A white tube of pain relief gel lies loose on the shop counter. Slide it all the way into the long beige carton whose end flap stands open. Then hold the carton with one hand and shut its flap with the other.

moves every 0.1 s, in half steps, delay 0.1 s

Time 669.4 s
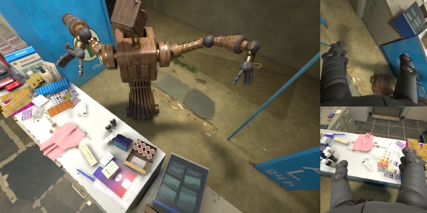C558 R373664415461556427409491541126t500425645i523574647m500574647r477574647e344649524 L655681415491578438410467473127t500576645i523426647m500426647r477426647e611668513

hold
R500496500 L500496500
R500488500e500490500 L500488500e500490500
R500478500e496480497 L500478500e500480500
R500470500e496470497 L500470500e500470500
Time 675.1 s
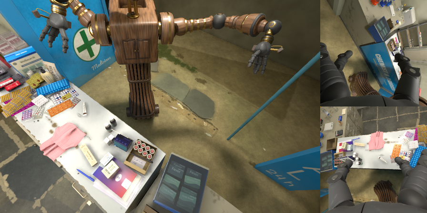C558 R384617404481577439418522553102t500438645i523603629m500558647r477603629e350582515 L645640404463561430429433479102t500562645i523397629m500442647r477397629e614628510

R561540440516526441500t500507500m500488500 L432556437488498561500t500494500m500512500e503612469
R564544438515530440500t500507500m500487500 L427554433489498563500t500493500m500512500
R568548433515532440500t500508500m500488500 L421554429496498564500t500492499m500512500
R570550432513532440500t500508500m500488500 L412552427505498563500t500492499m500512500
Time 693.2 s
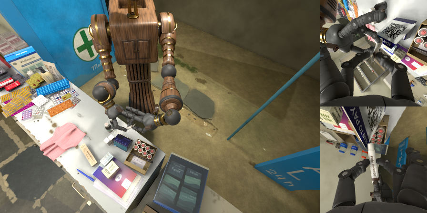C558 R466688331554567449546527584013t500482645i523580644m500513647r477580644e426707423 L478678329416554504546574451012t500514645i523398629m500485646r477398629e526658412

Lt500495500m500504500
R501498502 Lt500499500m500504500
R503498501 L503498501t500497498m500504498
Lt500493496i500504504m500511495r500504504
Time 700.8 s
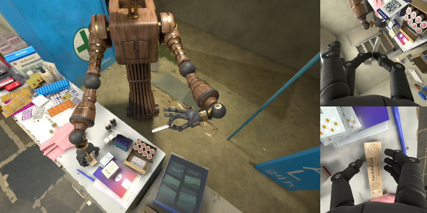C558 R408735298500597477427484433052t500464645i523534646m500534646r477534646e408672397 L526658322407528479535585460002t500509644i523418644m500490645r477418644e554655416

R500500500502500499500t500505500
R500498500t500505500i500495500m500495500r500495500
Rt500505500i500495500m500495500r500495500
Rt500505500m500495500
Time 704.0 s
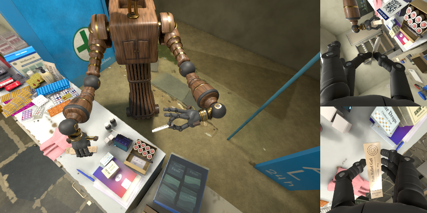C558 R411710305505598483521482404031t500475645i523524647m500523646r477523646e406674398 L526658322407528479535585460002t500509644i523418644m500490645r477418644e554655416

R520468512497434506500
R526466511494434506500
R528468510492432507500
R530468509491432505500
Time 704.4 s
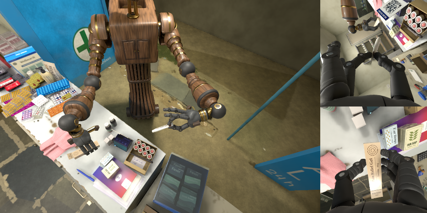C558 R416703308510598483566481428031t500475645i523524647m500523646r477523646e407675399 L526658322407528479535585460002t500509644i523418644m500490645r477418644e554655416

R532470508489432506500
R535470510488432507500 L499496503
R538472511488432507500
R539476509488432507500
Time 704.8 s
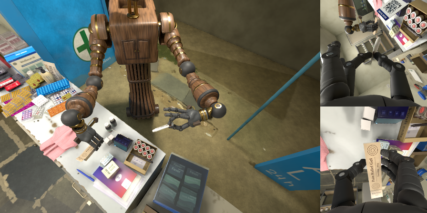C558 R424697309515597481594480473031t500475645i523524647m500523646r477523646e410675399 L526658323407528478535585460002t500509644i523418644m500490645r477418644e554655416

R540478506485432506500
R542480507483430507500
R546482509483430507500
R550484509481432508500
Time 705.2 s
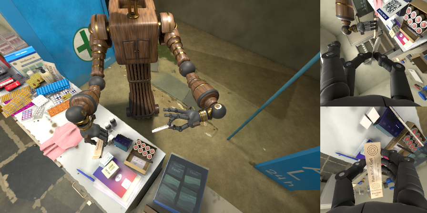C558 R434692311520596479595486527031t500475645i523524647m500523646r477523646e414676399 L526658322407528479535585460002t500509644i523418644m500490645r477418644e554654416

R552488508479434507500
R557492508479432507500
R559496509479432507500
R562500509477434508500 L500500500
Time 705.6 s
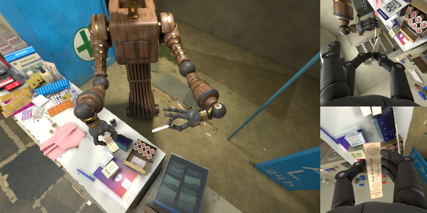C558 R446690312527593476569499573031t500475645i523524647m500523646r477523646e419677400 L526658322407528479535585460002t500509644i523418644m500490645r477418644e554654416

R563502511475434509500
R568502516475434509500
R570502516476438506500
R573496513482454505500
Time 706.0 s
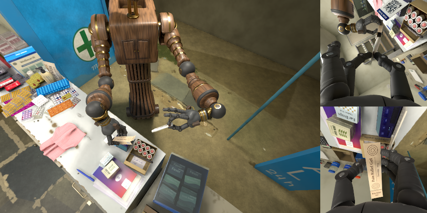C558 R460691315533591474525518595031t500475645i523524647m500523646r477523646e426680403 L526658323406528479535585460002t500509644i523418644m500490645r477418644e554654416

R571484509489472504500 L502500499
R554478507494486501500
R533480507
R514488504
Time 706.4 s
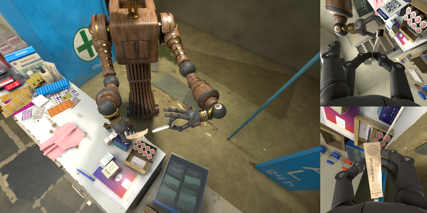C558 R474688317536589474506526596031t500475645i523524647m500523646r477523646e434679404 L526658322407528478535585460002t500509644i523418644m500490645r477418644e554654416

hold
R498500501
R498498501
R498498501 L498500501
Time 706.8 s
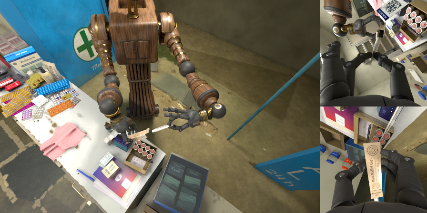C558 R475687317537589474506526596031t500475645i523524647m500523646r477523646e436678404 L526658322407528479535585460002t500509644i523418644m500490645r477418644e554654416

R498496501500498500500 L490502503
R496494500499496498500 L481508503
R495494498499494498500 L475512504
R496496497499494498500 L471514502
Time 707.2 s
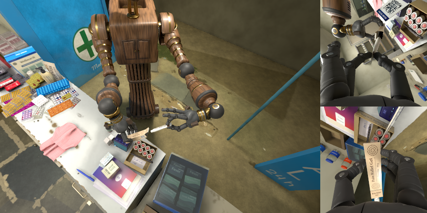C558 R475686317538589474504526596031t500475645i523524647m500523646r477523646e435677404 L523660323407528479535585460002t500509644i523418644m500490645r477418644e553657416

L472518499
L474516498
R500496504 L474514498
R496498502i500494498m500495499 L468518495
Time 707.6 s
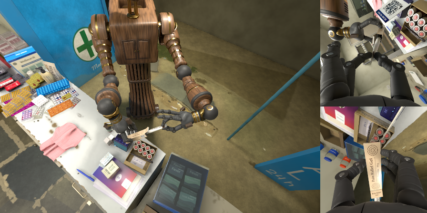C558 R475685317539589475502526596031t500475645i523524647m500523646r477523646e434677403 L518663323407528478535585460002t500509644i523418644m500490645r477418644e550663417

L464520492
L462522493
R500500500 L466520496
L471518497
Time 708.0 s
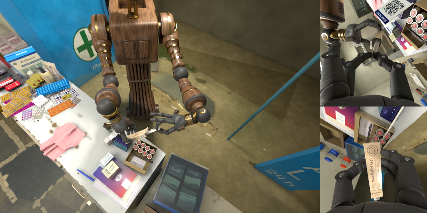C558 R474686317539589475502526597031t500475645i523524646m500523647r477523646e434677403 L509668321406528479535585460002t500509644i523418644m500490645r477418644e546666416

L475514500
L479512500
hold
hold
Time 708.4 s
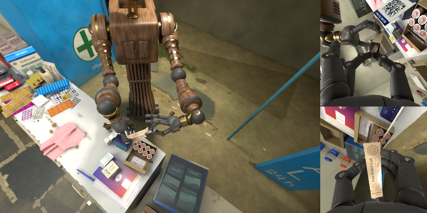C558 R475686317539589475502526596031t500475645i523524646m500523647r477523646e434677403 L504672320407528479535585460002t500509644i523418644m500490645r477418644e543668416

R501498502
L499496503
R501498502
R500500500 L502500499
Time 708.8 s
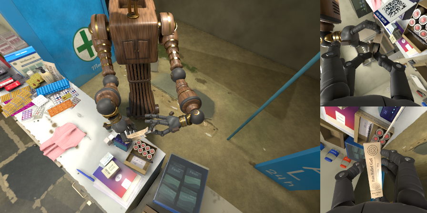C558 R474685317539589475502526596031t500475645i523524646m500523647r477523646e434677404 L504671320406528479535585460002t500509644i523418644m500490645r477418644e543669416

R502500499
L503500501
L503498501
hold
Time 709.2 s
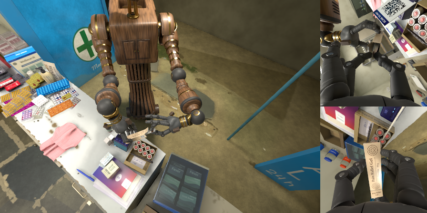C558 R475686317539589475502526597031t500475645i523524646m500523647r477523646e434677403 L505672320407528479535585460002t500509644i523418644m500490645r477418644e543668416

L500498500
L497500499
hold
hold
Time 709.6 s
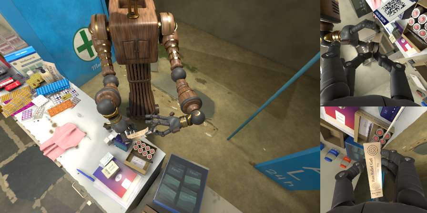C558 R475686317539589475502526596031t500475645i523524646m500523647r477523646e434677403 L505672320407528479535585460002t500509644i523418644m500490645r477418644e543668416

L503498501t500495498m500507498
L504496503t500500501m500501500
L505496502t500502500m500499500
L505496502t500503500m500498500
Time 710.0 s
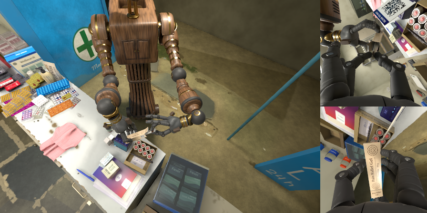C558 R475686317539589475502526596031t500475645i523524646m500523647r477523646e434677403 L505671320407528479535585460004t500510645i523418644m500489646r477418644e543667416

L506492503501498497500t500504499m500496499
L509490504501496493500t500510500i500494497m500491500r500494497
L513484507499494489500t500512500i500489493m500490500r500489493
L515482508500492487500i500486490m500492501r500486490
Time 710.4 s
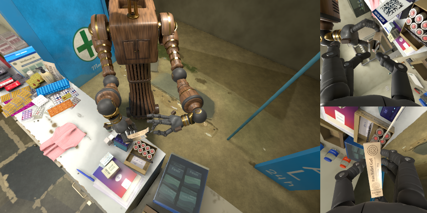C558 R475686317539589475502526597031t500475645i523524646m500524647r477523646e435677404 L507670320408532477539583461015t500516644i523414642m500483646r477414642e544668416

L516484505500490487500i500490492r500490492
L514482504500490487500
L507476508500492488500
L498472513500494491500i500494495r500494495
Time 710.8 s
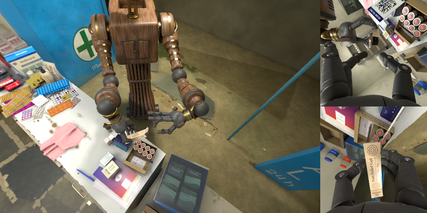C558 R474686317539589475502526597031t500475645i523524646m500524647r477523646e434677403 L511666321414541470550579464029t500524645i523407637m500478646r477407637e545672418

L481480511
L464496506
L457512501
R501500502 L457522496
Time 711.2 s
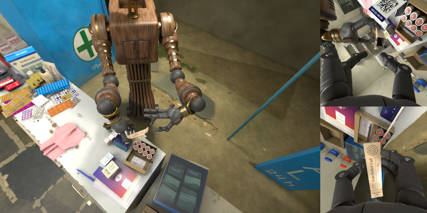C558 R474686317539589475502526596031t500475645i523524646m500524647r477523646e434677403 L505664323416543468553577465029t500524645i523406636m500478646r477406636e542674418

R501498502 L461522496
L464520497r500496497
L473516496i500496497
L480514497r500495496
